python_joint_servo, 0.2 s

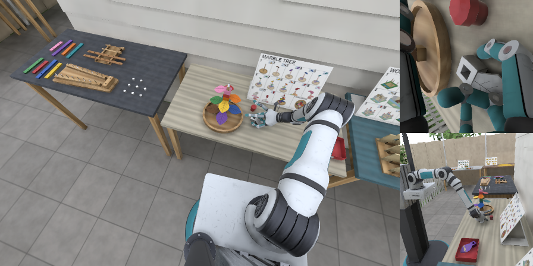R joints 20 77 72 -113 -59 -107, 683 -11 745, 25 75 -62, -71 -29 -64, 94, tips 0 -107 139, 35 -12 147, -12 -17 93, -22 30 147, -97 -32 140. Torso joints 721. Camera 7 200 1649, 47 11 -88, 23 -97 0
arm.servo_j([0.341, 1.345, 1.260, -1.966, -1.022, -1.875])
arm.gripper.move(0.094)
arm.move_thumb(0.000, -0.107, 0.139)
arm.move_index(0.035, -0.012, 0.147)
arm.move_middle(-0.012, -0.017, 0.093)
arm.move_ring(-0.022, 0.030, 0.147)
arm.move_little(-0.097, -0.032, 0.140)
torso.move(0.721)

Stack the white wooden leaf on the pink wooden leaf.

arm.servo_j([0.342, 1.343, 1.264, -1.966, -1.022, -1.878])
arm.move_thumb(0.000, -0.106, 0.139)
arm.move_index(0.036, -0.012, 0.146)
arm.move_ring(-0.022, 0.031, 0.146)
